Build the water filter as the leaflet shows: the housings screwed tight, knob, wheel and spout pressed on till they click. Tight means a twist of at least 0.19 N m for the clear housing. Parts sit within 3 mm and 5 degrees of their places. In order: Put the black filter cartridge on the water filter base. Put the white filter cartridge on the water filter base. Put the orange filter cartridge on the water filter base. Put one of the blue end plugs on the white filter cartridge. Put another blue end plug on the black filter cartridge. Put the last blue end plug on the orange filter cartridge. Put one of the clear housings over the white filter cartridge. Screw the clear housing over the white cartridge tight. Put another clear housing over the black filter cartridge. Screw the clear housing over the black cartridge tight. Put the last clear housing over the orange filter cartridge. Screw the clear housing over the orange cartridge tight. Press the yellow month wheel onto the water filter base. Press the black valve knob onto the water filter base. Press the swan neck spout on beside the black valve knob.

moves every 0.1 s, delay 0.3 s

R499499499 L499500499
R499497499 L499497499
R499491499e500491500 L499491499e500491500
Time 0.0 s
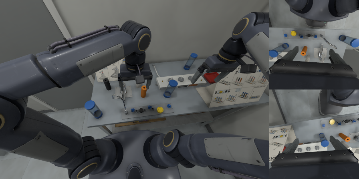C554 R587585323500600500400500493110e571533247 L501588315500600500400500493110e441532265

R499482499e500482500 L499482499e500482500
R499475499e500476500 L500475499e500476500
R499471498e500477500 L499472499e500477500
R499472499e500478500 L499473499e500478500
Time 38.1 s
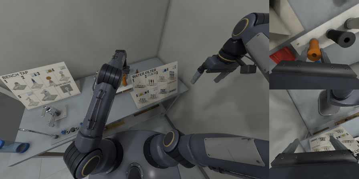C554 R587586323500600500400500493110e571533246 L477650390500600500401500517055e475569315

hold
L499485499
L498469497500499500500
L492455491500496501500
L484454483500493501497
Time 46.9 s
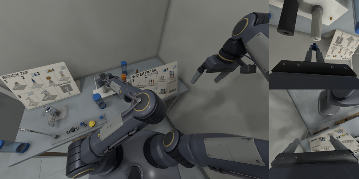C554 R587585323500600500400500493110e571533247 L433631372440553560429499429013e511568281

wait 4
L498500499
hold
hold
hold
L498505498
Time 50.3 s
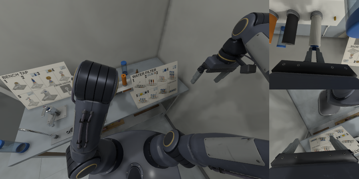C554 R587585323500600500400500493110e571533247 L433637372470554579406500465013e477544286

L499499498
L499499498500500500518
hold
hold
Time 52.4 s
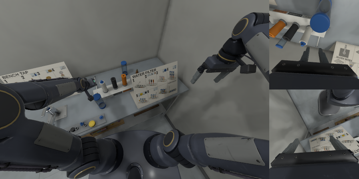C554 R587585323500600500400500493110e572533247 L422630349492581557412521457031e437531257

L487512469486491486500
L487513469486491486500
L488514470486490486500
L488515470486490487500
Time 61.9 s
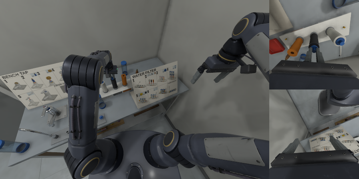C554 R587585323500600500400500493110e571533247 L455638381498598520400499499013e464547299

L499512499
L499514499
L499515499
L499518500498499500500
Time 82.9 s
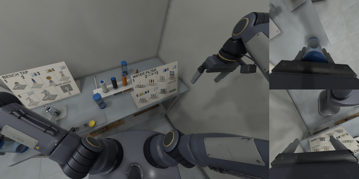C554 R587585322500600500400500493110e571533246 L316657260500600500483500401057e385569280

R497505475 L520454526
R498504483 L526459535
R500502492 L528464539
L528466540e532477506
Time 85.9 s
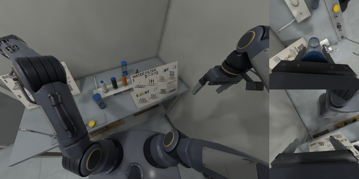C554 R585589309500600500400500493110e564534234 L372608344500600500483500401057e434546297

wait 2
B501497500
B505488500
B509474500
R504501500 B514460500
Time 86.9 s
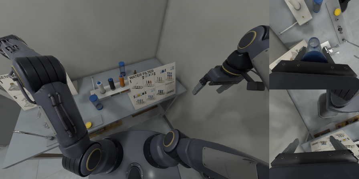C554 R586588309500600500400500493110e567534236 L372609344501600500483500401057e438546298

B521444500
B517453500
B513463501
B509476501
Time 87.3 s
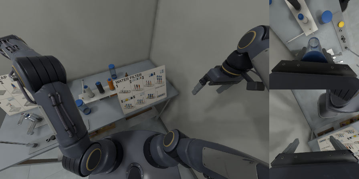C554 R585588309500600500400500493110e566534235 L372608344500600500483500401057e437546298

hold
hold
hold
hold
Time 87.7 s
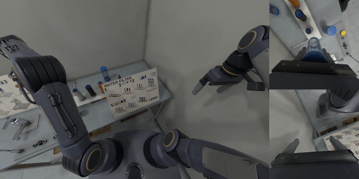C554 R584589309500600500400500493110e562534233 L371608343500600500483500401057e433546296

hold
hold
hold
hold
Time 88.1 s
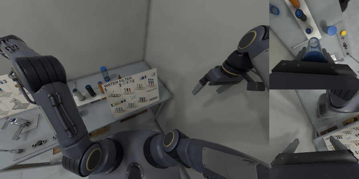C554 R585588309500600500400500493110e564534234 L372608344500600500483500401057e435546297

L502489499500495500500
L505480501500488500500
L510481503500477500500
L515491505500467500500
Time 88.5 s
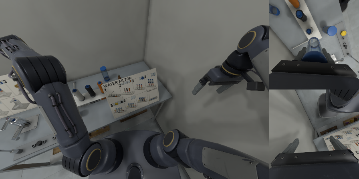C554 R585588309500600500400500493110e564534234 L372608344500600500484500401057e435546297

L517499506500461500500
L517502506500459500500e519505511
L516503505500459500500e519506511
L516504505500460500500e519507510
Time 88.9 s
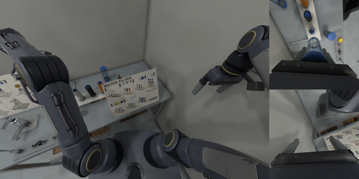C554 R585588309500600500400500493110e564534234 L376603345500600500520500402057e439546298

L516507505501462500500e518507510
L514509505501467500500
L509512503500478500500
L504513501500489500500
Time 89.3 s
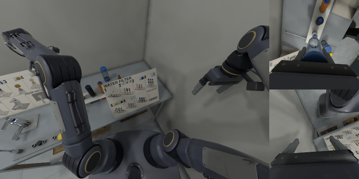C554 R585588309500600500400500493110e564534234 L383605348500600500571500429057e447549302

L500510499
L500505498
hold
L500500499
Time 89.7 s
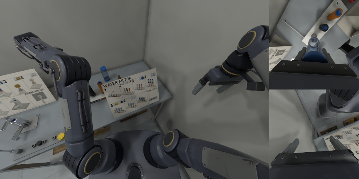C554 R585588309500600500400500493110e564534234 L386610350500600500587500451057e450551305

hold
hold
hold
hold
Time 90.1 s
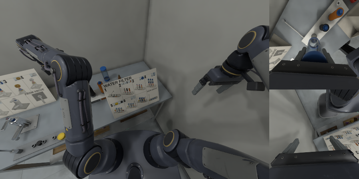C554 R585588309500600500400500493110e563534234 L386611349500600500587500451057e450551305

hold
L500508498
L500518498
L500525498500500499500
L500526499
L500532498
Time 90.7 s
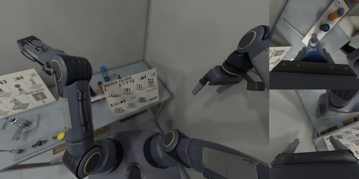C554 R585588309500600500400500493110e563534234 L386616349500600500587500450057e451551305

L501539499e503512512
L500543499e502515514
L500544499e500515514
L500539498e499513512
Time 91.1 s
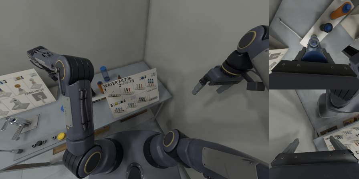C554 R585588309500600500400500493110e564534234 L386630349501600500587499450057e451554309

L500531499
L500519499
L500511499
L500506499
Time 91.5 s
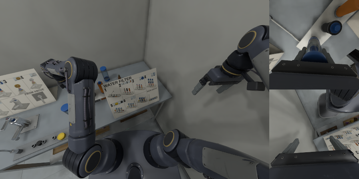C554 R585588309500600500400500493110e564534234 L386645349501600500587499451057e451560314

L500505499
L500503499
hold
hold
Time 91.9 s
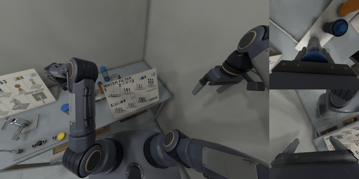C554 R585588309500600500400500493110e563534234 L386648349501600500587500450057e450561315

L499501498500522500500
L500500499500545500500
L500500499500556500500e487488489
L500500499500558500500
L500500498500558499500
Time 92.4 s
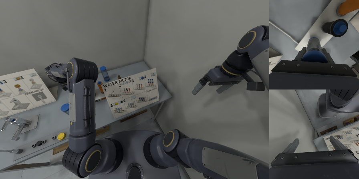C554 R585588309500600500400500493110e563534234 L386648349500600500576500435057e448559313

L501500498500558499500
L501500498500558499500e485490488
L501500497500557499500
L500500497500558500500
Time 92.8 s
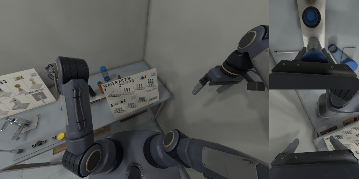C554 R585588309500600500400500493110e563534234 L386648350500600500495500400057e442554308

L500500497500557500500
L500500497500557500500e485494489
L500500496500556500500
L500500496499557500500
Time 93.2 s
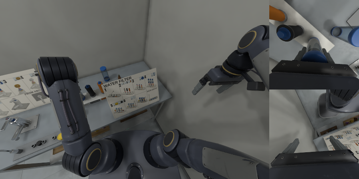C554 R585588309500600500400500493110e563534234 L386648350500600499424500435057e435551303

L500500496499558500500
L499500496500557500500
L499500496500556500500e486497490
L499500496500557500500e487498491
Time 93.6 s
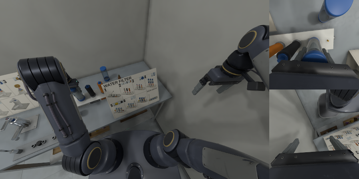C554 R585588309500600500400500493110e563534233 L386648350499600499400499509057e429549298

L499500497500558499500e485498491
L499500497500557499500
L499500497500557499500
L498500497500558499500
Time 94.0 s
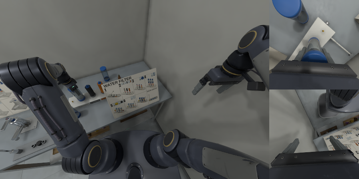C554 R585588309500600500400500493110e563534233 L386648350499600500430499572057e424548295

L498500497499557499500
L498500497499557500500
L498500497499557500513e489503494
L498500497499557500500
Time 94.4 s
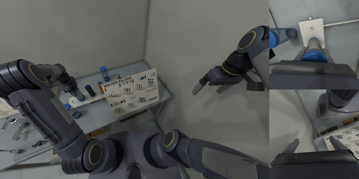C554 R585589309500600500400500493110e563534234 L386649350499600501512499599057e417548291

L498500498499553500500
L498500498499534500500
L500499499499515500500
hold
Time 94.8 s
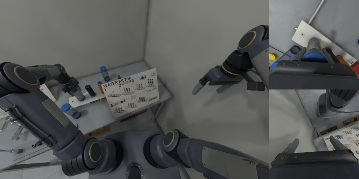C554 R585588309500600500400500493110e564534234 L386648350499600501579500562069e413548288

L501499499500500500500
hold
hold
L500500499500478500500
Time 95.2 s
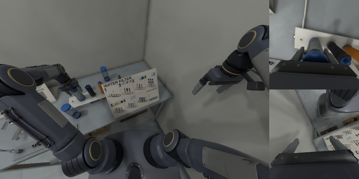C554 R585588309500600500400500493110e564534234 L386648350500600501586500550070e412549288

L500500499500456500500
L501499499500444500500
L500498499500445500500
L500499499500446500500
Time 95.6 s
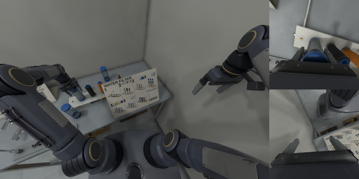C554 R585588309500600500400500493110e564534234 L386649350500600501568500573070e414549289

L500499499500445500500
L501499499500445501500
L501499498500445501500e515499509
L501500499500445500500
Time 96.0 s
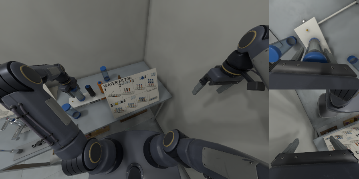C554 R585588309500600500400500493110e564534234 L386648350499600500488500599070e418548291

L500499499501445500500
L500499499500445500500
L500499498500445500500e515502511
L500500499500445500500
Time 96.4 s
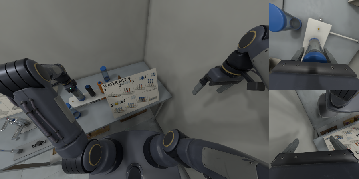C554 R585588309500600500400500493110e564534234 L386649350499600500427500569070e423548294

L500500499500446500500
L500499499500445500500
L500499499500444500500
L501499499500444500500e518505513
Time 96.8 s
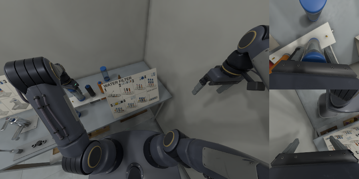C554 R585588309500600500400500493110e564534234 L386649349500600499401500489070e429549299

L501500499500445500500
L501500499500445500500
L500500499500445500500
L500499499500445500500
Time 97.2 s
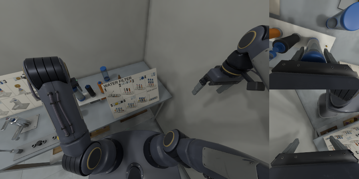C554 R585588309500600500400500493110e563534234 L386649349500600499438500422070e435551303

L500499499500444500500e517510513
L500499499500444500500
L500500499500444500500
L500499499500445501500
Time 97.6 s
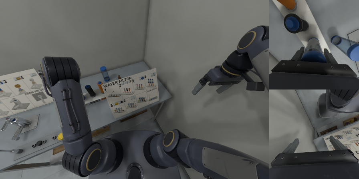C554 R585588309500600500400500493110e564534234 L386649349501600500501500400070e441554308

L500499499500446500500e516514512
L500499499500446500500
L500500499500445500482
L500500499500445500500
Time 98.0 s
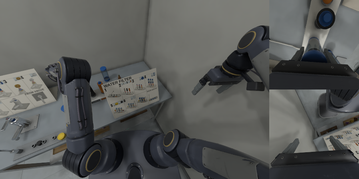C554 R585588309500600500400500493110e563534234 L386649349501600500572500430070e448559313

L500500499500449500500
L500499499500467500500
L500499499500487501500
hold
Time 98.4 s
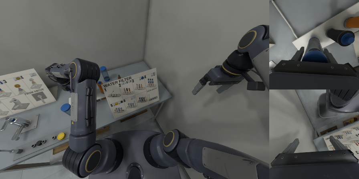C554 R585588309500600500400500493110e563534234 L386649349501600501600499499070e452564317

L499499499500500500500
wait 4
L499500499500522500500e497497498
L499500499500544500500
L499500499500555500500
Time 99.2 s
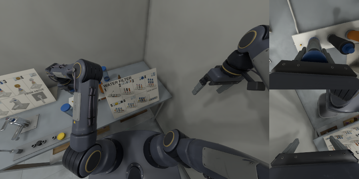C554 R585588309500600500400500493110e563534234 L386648350500600501599500511057e453565317

L499500499500556500500
L500500499500555500500e487487490
L500500499500555500500
L500500498500555499500
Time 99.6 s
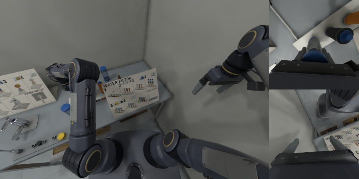C554 R585588309500600500400500493110e563534234 L386649350500600500584500446057e449560314

L500500498500555499500e486490489
L501500498500555499500
L501500498500555499500
L501500497499556499500
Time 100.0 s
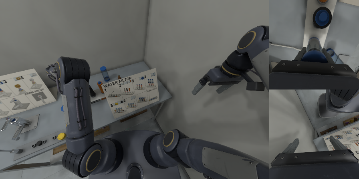C554 R585589309500600500400500493110e563534234 L386649350500600500532500405057e443555309

L501500497499555499500
L501500497499555500500e486494490
L500500496499555500500
L500500496499555500500
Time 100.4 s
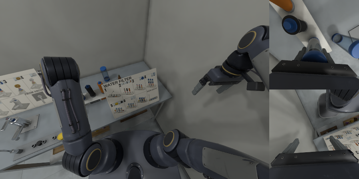C554 R585588309500600500400500493110e564534234 L386649350500600500455500411057e436551304

L500500496499556500500
L500500496499556500500e487497491
L499500496499555500500e488498492
L499500496499556500500e487498491
